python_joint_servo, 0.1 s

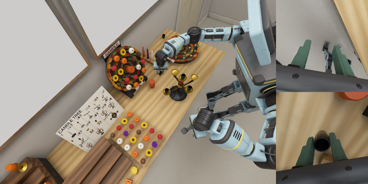R joints 109 20 -86 57 -96 88 -48, 645 -173 94, 0 0 -100, 100 -8 0, 30. L joints 128 57 -84 92 -83 105 -137, 519 361 270, 0 0 -100, 10 -99 0, 44. Torso joints 415. Base. Camera 750 533 1113, 8 -46 -88, -99 3 -11
right.servo_j([1.908, 0.343, -1.498, 0.996, -1.674, 1.543, -0.839])
right.gripper.move(0.030)
left.servo_j([2.228, 0.988, -1.472, 1.605, -1.445, 1.838, -2.398])
left.gripper.move(0.044)
torso.move(0.415)
base.move(0.000, 0.000, 0.000)

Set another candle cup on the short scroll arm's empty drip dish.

right.servo_j([1.969, 0.322, -1.487, 1.024, -1.644, 1.605, -1.147])
right.gripper.move(0.000)
